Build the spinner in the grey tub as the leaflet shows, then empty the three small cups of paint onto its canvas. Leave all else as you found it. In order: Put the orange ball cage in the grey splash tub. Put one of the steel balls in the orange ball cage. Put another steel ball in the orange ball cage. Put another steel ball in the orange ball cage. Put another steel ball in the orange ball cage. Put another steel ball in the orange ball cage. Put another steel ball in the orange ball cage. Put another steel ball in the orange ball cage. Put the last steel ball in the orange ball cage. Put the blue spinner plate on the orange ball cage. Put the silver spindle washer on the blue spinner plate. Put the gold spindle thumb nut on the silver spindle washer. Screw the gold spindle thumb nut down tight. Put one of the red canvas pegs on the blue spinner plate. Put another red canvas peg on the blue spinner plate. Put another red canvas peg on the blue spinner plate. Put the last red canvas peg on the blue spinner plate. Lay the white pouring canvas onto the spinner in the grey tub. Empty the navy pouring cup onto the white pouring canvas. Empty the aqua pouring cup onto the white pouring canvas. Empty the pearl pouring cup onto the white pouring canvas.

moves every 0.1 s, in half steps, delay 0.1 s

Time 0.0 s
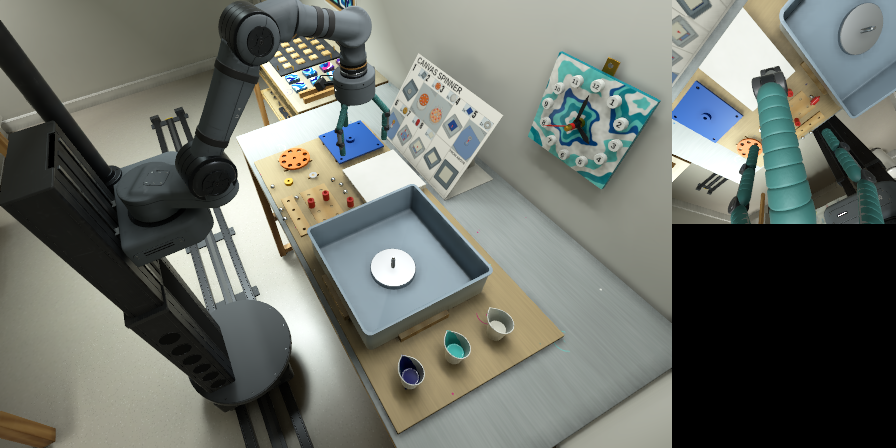C550 R498661460500600500543500410128e452571428

hold
R493506507
R481514517
R463526533500504500500
R447536549500510500500
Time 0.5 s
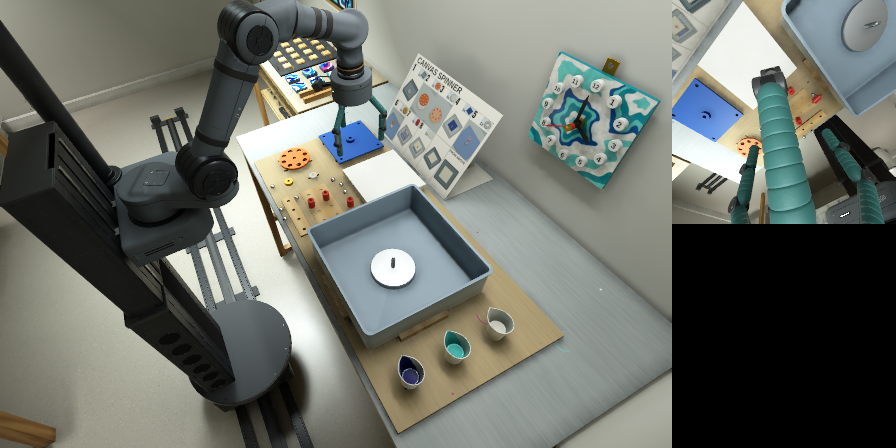C550 R495663463500600500543500410128e451571429

R437544559500514500500
R433548563500516500500
R431548564500516500500
R431548564500516500500
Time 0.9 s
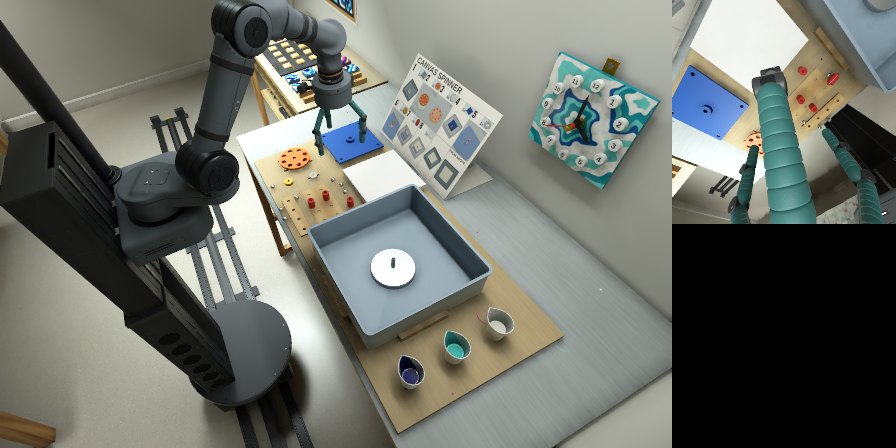C550 R482673475500600500533500406128e447572437

R431550564501516499500
R430550562503516500500
R430548562501516501500
R431548564501516501500
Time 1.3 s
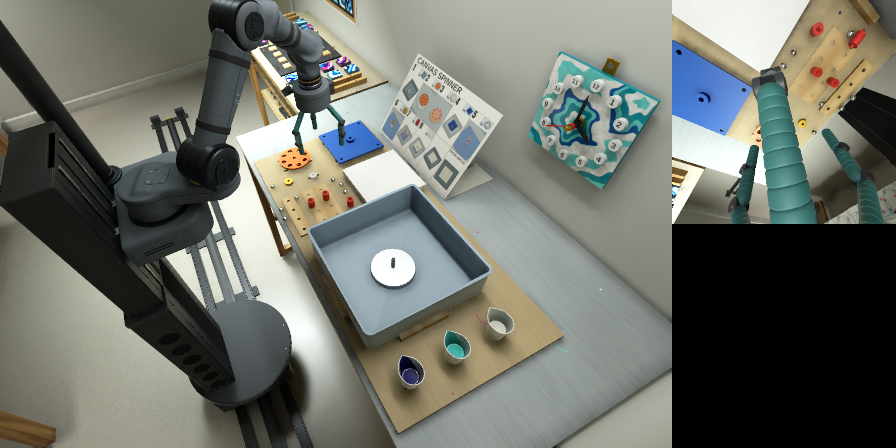C550 R467684489500600500521500402128e442574448

R431550564500516500500
R431550564501516499500
R433548563501516499500
R434544558503516500500
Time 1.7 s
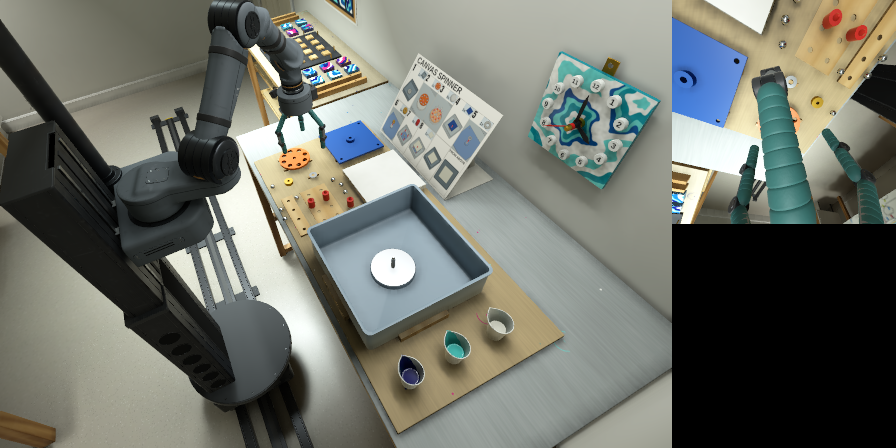C550 R452695503500600499509499400128e436580462

R449536548501512501500e476530540
R465524533501506501500
R481514517
hold
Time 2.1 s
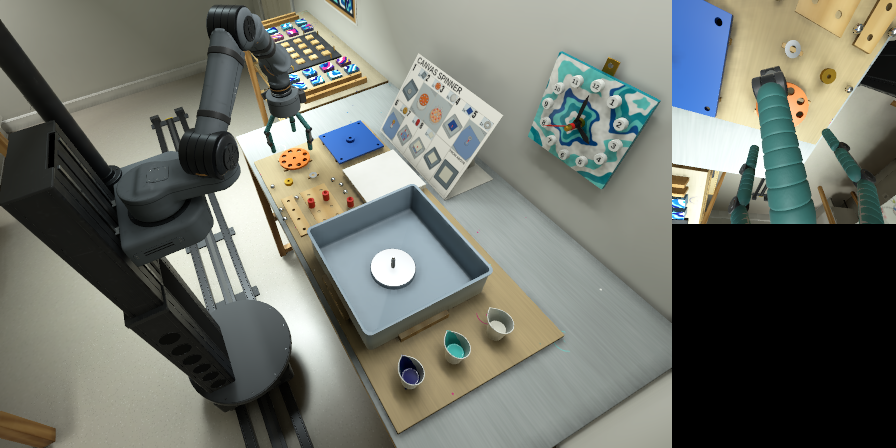C550 R442702512500600499501499400128e431586472

hold
R500500500
hold
hold
R500502500
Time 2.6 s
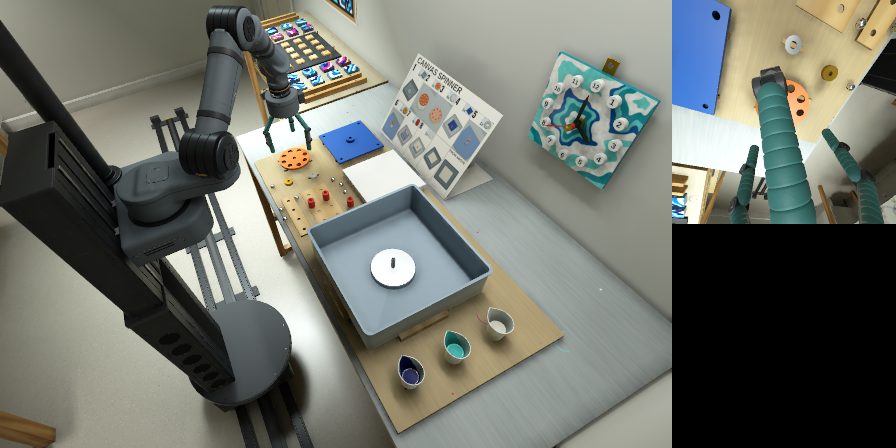C550 R441702512500600500501500400128e430587473

R500512500
R499528501
R499542501
R497550503
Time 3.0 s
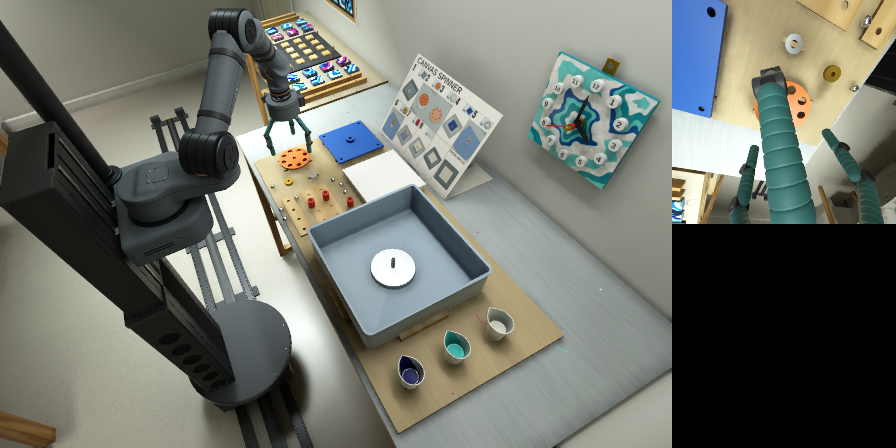C550 R441706512500600500501500400128e431589474

R499548501
R499542501
R500534500
R500526500501500499500
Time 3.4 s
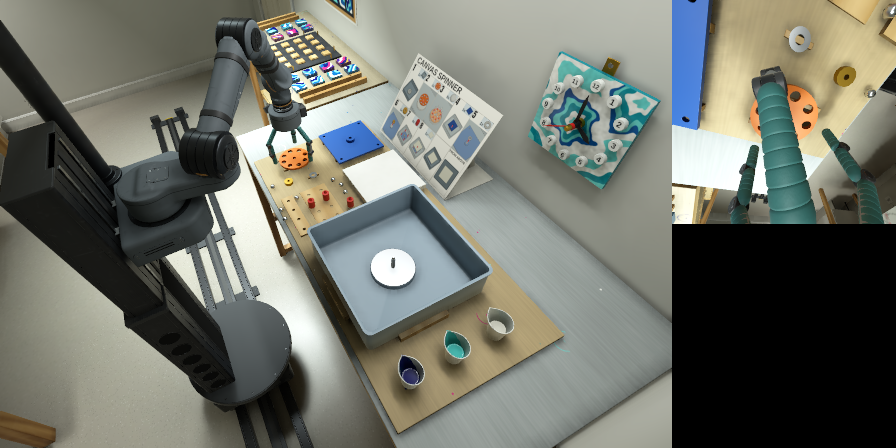C550 R440716513499600500501500400128e431595478

R500514500
hold
hold
R500498500500500500476
R500500500
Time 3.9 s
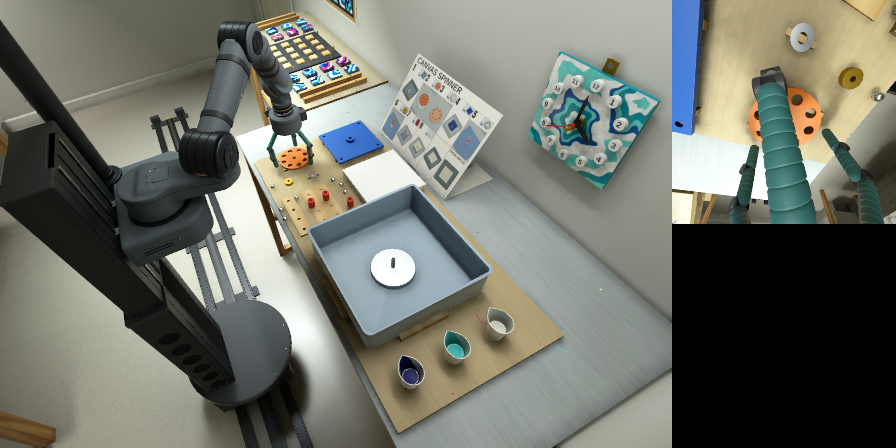C550 R440719513500600500501500400128e432598479

hold
hold
hold
hold
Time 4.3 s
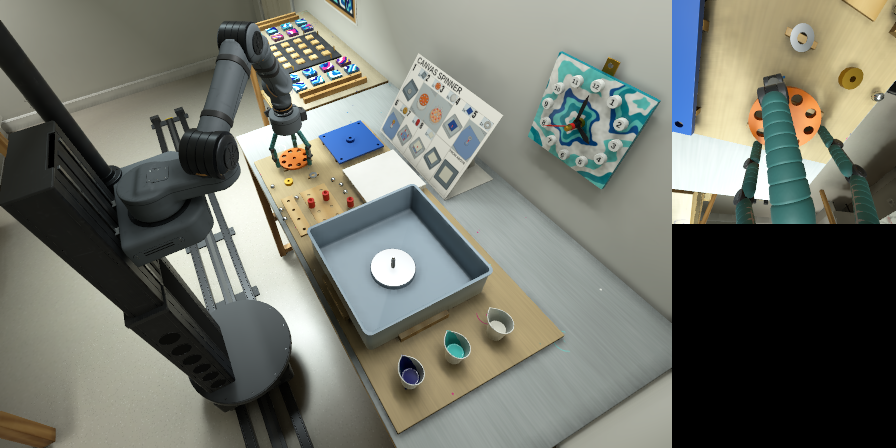C550 R440719513500600500501500400111e432598479

hold
R500500500500500500492
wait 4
R501482499
R505462493
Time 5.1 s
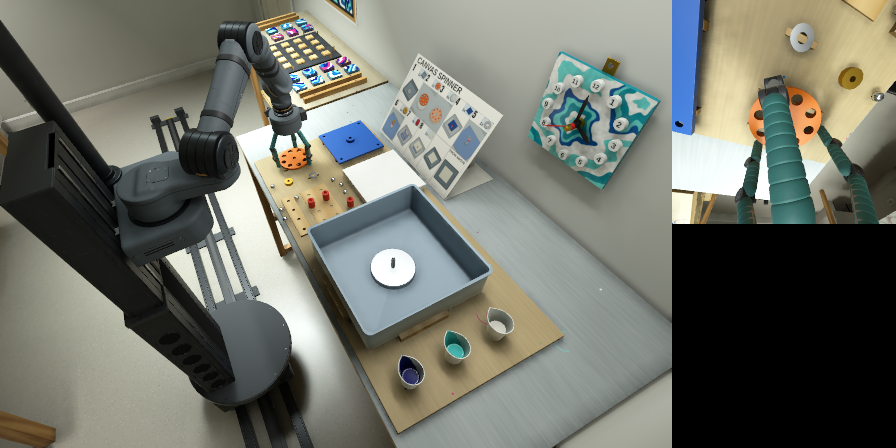C550 R440719513500600500501500400110e432598479

R516452473
R531450451
R545454430
R552460417
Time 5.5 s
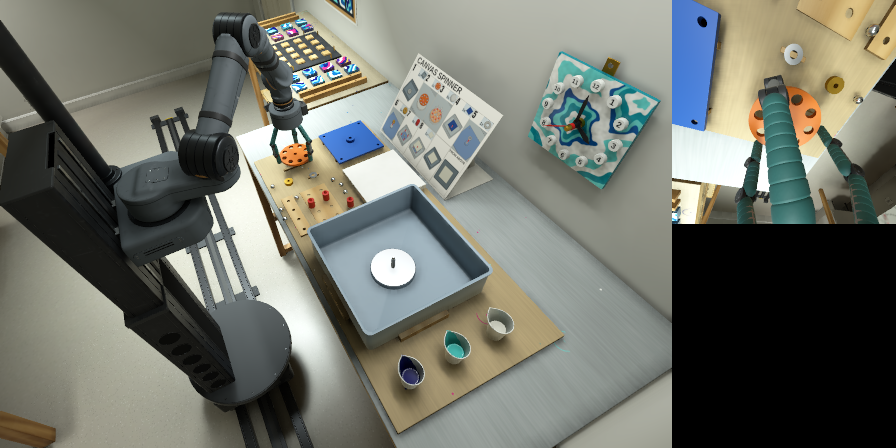C550 R444710507501600501502501400110e433590472

R555464411
R556468410
R556470410
R556472410
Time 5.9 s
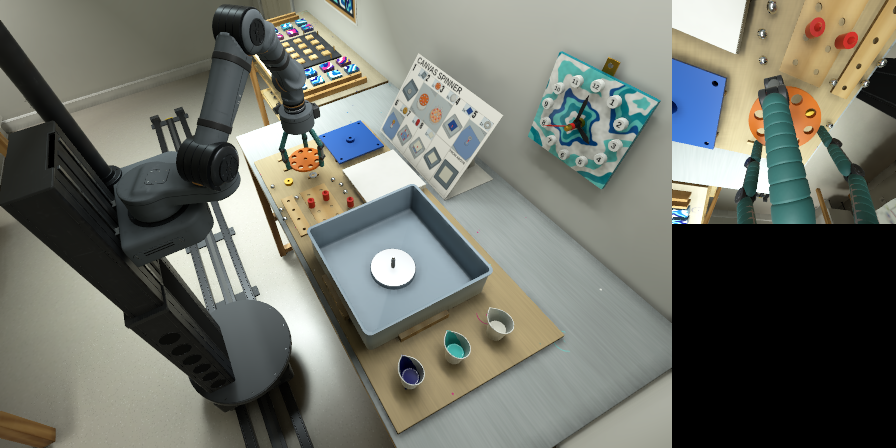C550 R456702489500600501502501400110e440581456

R558474409
R559476410
R559476410
R558476409
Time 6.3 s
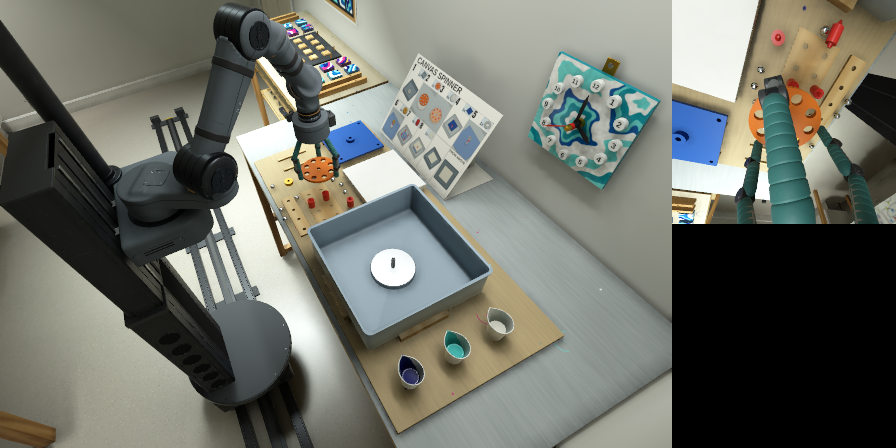C550 R468696469500600501502501400110e446576440

R555476408
R556476410
R559476410
R559476410
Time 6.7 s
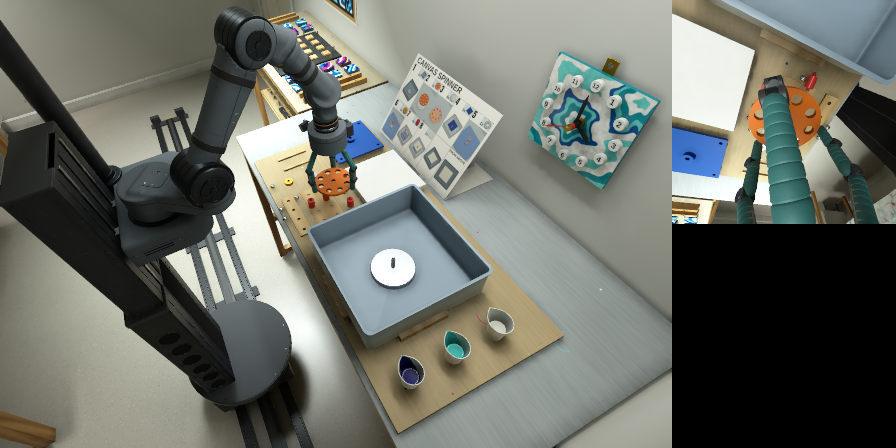C550 R480691449500600501502501400110e450572425

R558476409
R558476409e514504437
R558480409e515508439
R557484407499502499500
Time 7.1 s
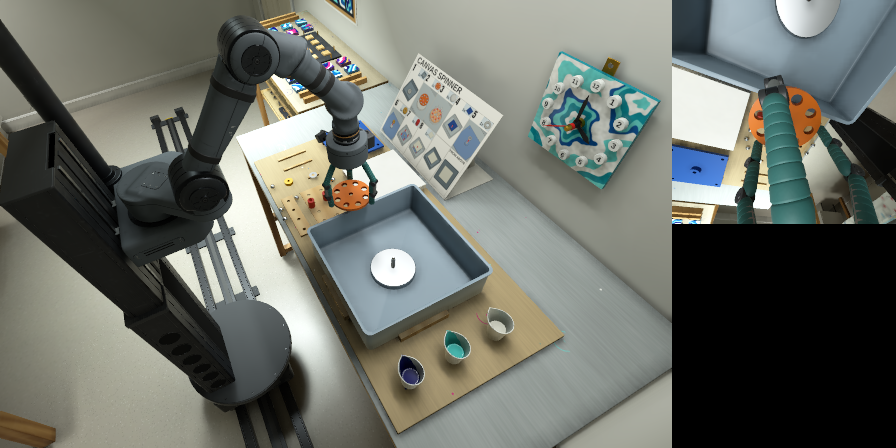C550 R493685430500600501502501400110e454572411

R559490407
R561496409
R558508409
R555522411
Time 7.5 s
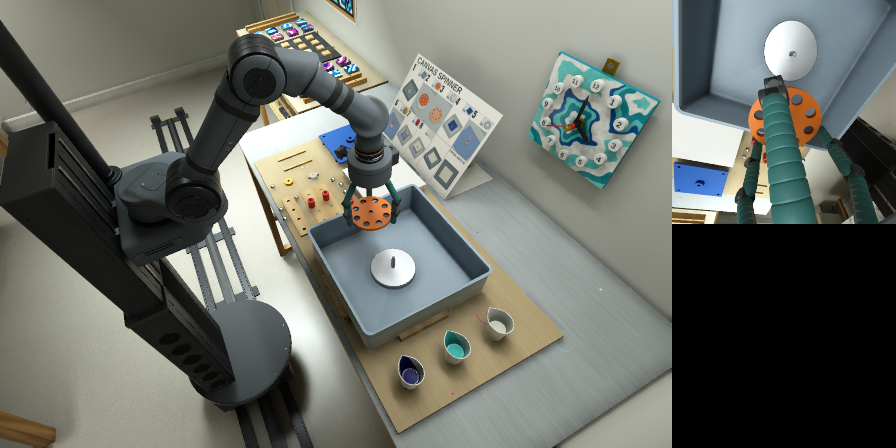C550 R506683410500600501501501400110e459575399

R547544426
R537560446
R522558470
R509544489
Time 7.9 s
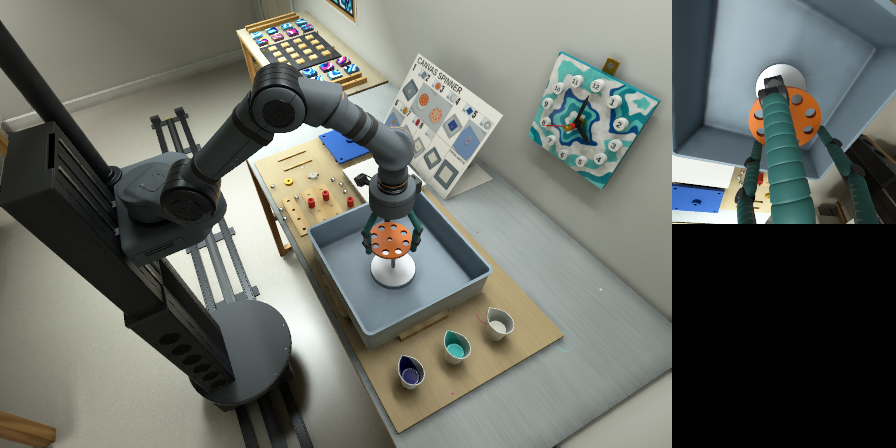C550 R516692394499600501501501400110e468584391

R501524499
hold
hold
hold
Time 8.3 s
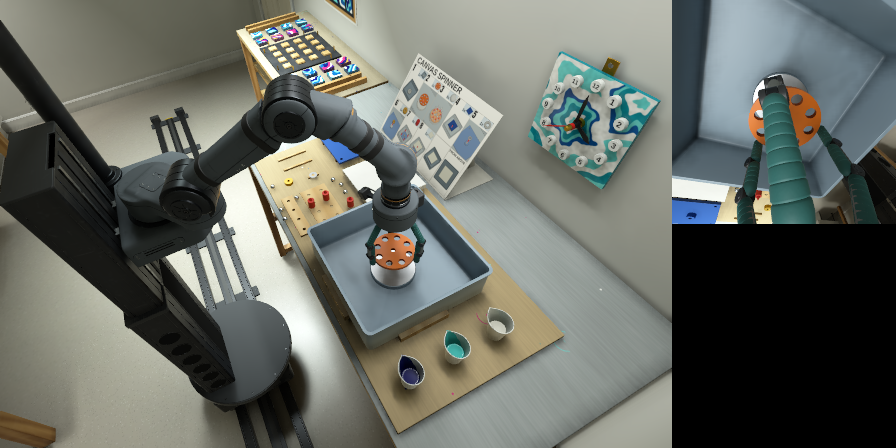C550 R517698392500600500501500400110e471588390

hold
R501510501
R501522501
R503528500
R503524500
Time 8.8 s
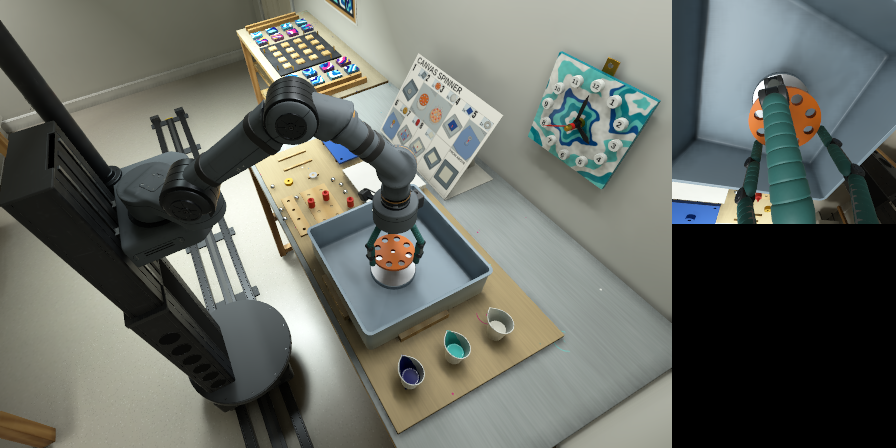C550 R517700392500600500501500400110e472589390

R501522501
R500522500
R500524500
R500528500
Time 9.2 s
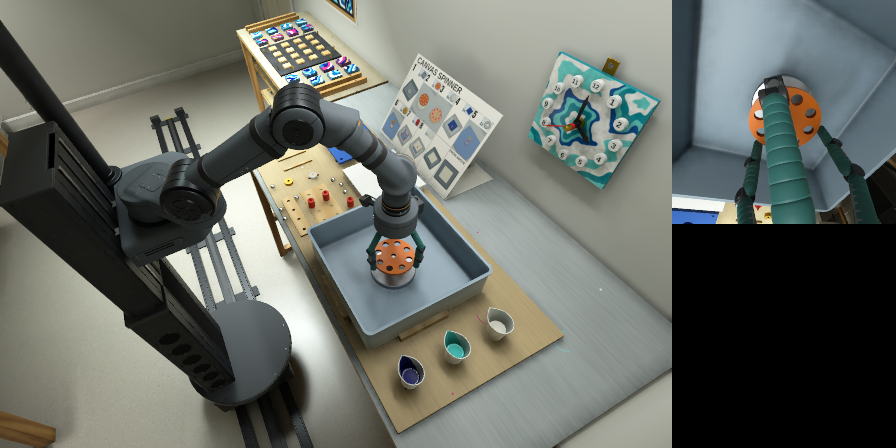C550 R517706392500600500501500400110e474592391

R500534500
R500536500
R500530500
R500522500
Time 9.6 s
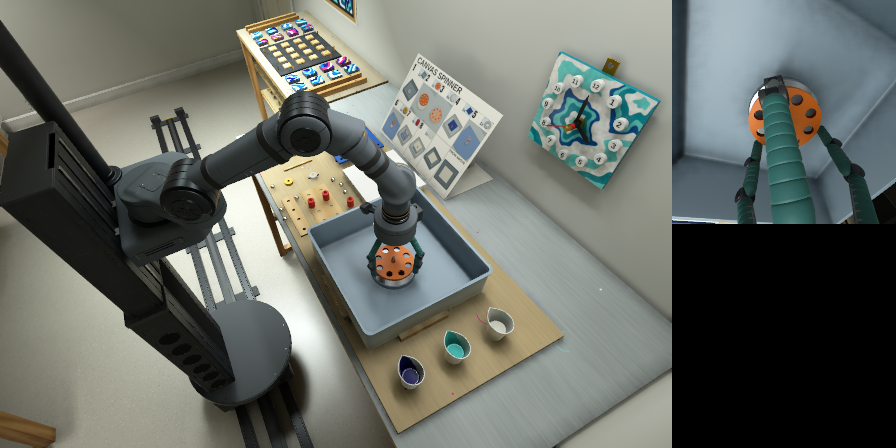C550 R517713392500600500501500400110e477597391

R499512499
hold
hold
hold
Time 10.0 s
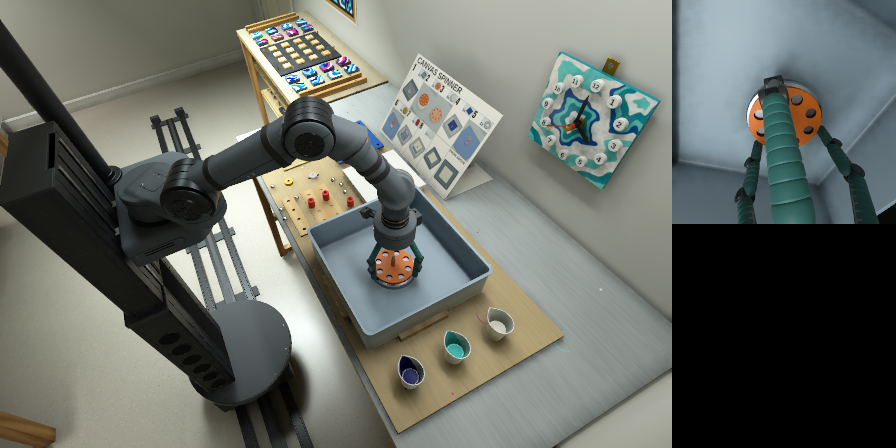C550 R517716392500600500501500400110e477599391

R500500500500500500514
hold
hold
hold
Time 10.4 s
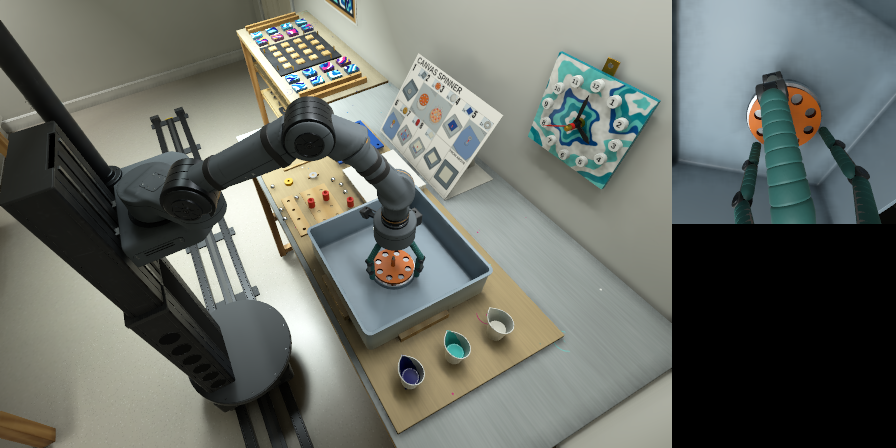C550 R517716392500600500501500400122e477599391

hold
hold
R499482501
R497460503500498500489
R488434508
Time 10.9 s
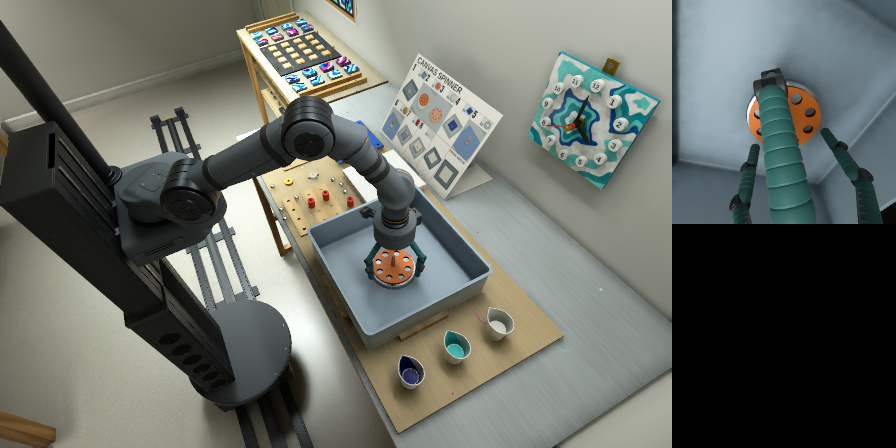C550 R517714392500600500501500400124e477598391

R477418513500496497468
R459418526502494496500
R440426538502494496460e430430509
R426442547500494497467
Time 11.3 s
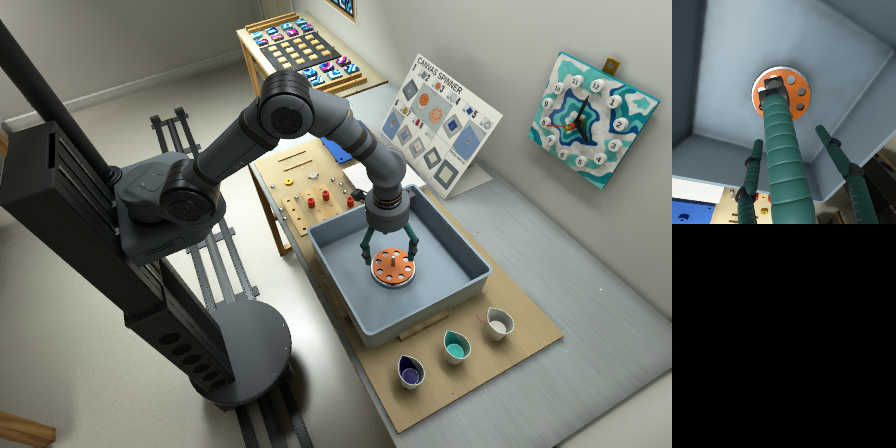C550 R512699395503600501504501400104e468584392

R416456550501492499460
R412470554503492497464
R409480557503492497460
R407488555503492497462
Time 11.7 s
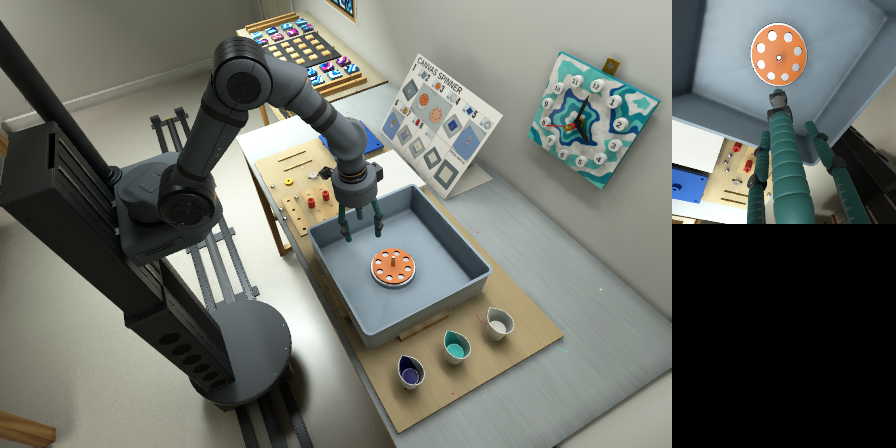C550 R495688406507600502509501400068e452571395

R409494557503494497500
R407500558501494499500
R407504558501492499500e449486521
R409508557503492497500e451492517
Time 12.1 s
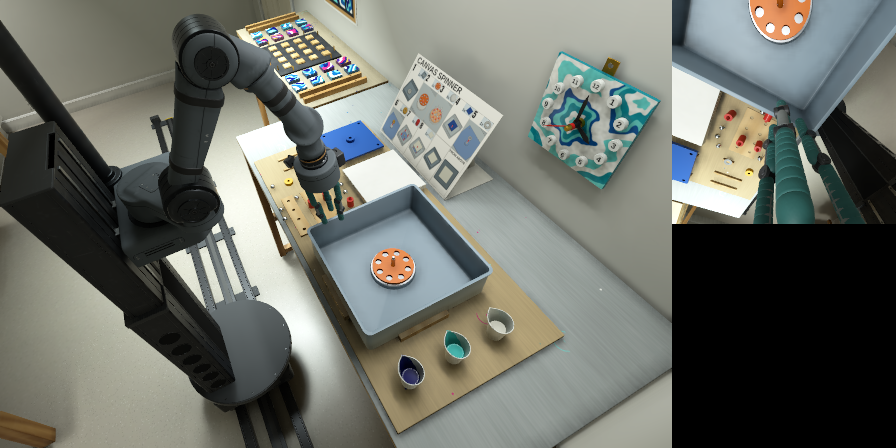C550 R475687418510599504514502401032e439564401

R406510554503492497500e451500517
R407518555503492497500
R410528556503494497500e451520530
R413540553503494497500
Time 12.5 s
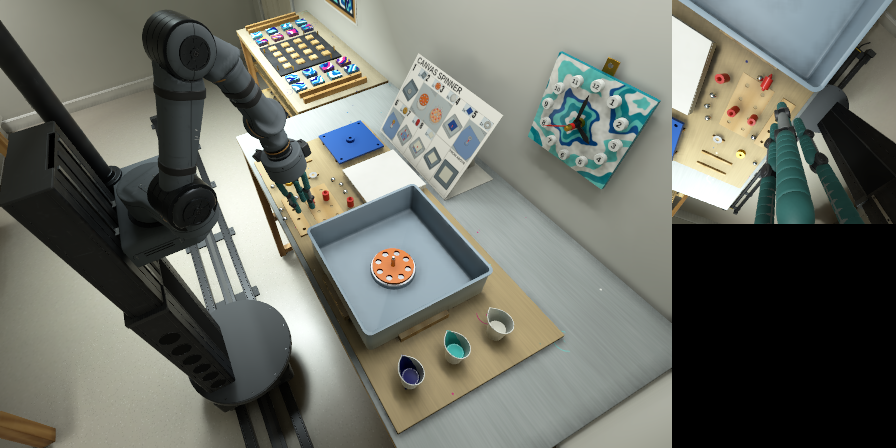C550 R456689429514599505520502402030e428564405

R415552549503492497500
R431566540503492497500
R451576530504494499500
R472566517e483556529
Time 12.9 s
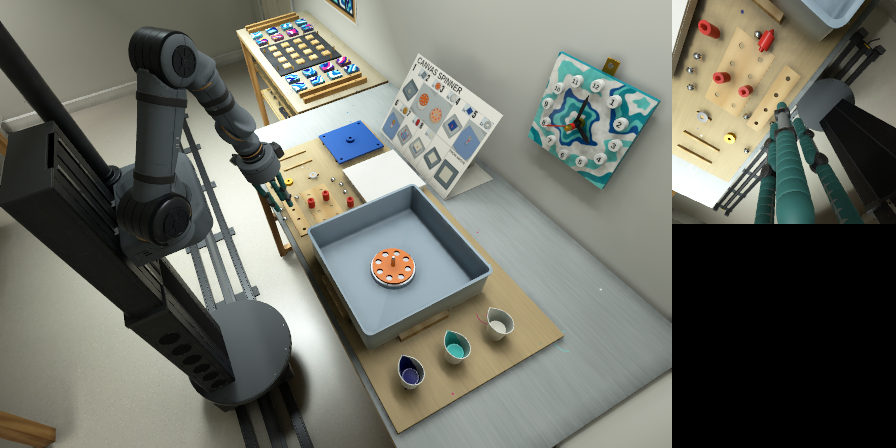C550 R439699439517598506525502403030e416573412

R490548506503498500500e504536526
R500526503
hold
hold
